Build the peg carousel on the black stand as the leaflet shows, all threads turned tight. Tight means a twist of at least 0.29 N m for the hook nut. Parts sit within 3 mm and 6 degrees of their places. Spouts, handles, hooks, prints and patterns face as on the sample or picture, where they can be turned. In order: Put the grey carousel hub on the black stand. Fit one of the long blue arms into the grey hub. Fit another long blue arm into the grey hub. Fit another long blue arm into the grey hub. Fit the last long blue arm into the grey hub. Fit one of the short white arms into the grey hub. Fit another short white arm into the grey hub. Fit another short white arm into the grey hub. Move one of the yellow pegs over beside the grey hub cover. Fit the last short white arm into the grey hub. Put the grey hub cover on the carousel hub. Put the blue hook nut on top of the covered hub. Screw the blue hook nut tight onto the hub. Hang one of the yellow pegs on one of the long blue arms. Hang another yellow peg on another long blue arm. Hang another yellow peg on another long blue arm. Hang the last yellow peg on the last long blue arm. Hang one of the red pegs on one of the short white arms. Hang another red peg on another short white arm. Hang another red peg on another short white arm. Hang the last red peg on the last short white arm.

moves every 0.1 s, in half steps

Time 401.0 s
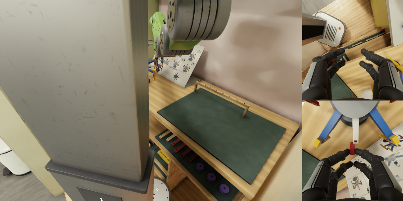C537 R516598495508600499506500600008t518488646i518512648m482509646r482493646e519550420 L450600428506600501479500598039t518527647i518473646m482473647r482527646e427565357

hold
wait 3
Rt500502500i500494498
hold
R502498497
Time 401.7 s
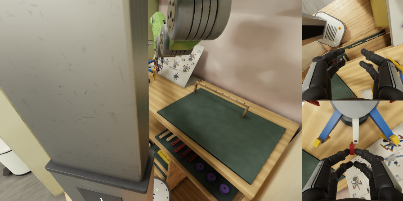C537 R516598495508600499506500600008t518487647i518511647m482509646r482493646e519550420 L450600428506600501479500598039t518527647i518473646m482473647r482527646e427565357

hold
hold
R501498496
hold
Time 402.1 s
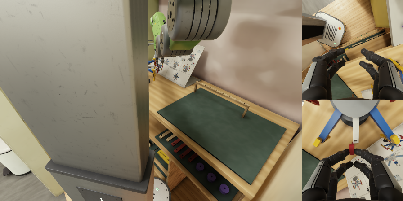C537 R517598494508600499506500600008t518487647i518511647m482509646r482493646e519550419 L450600428506600501479500598039t518527647i518473646m482473647r482527646e427565357

hold
R498496503498500499500
R494494508496500499500
R490496510494498498500
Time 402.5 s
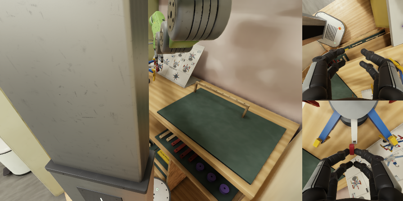C537 R516597496509600497506503600008t518487647i518511647m482509646r482493646e518547421 L450600428505600501479500598039t518527647i518473646m482473647r482527646e427565357

R491498509
R495498504498500499500
R497498500
R501500498
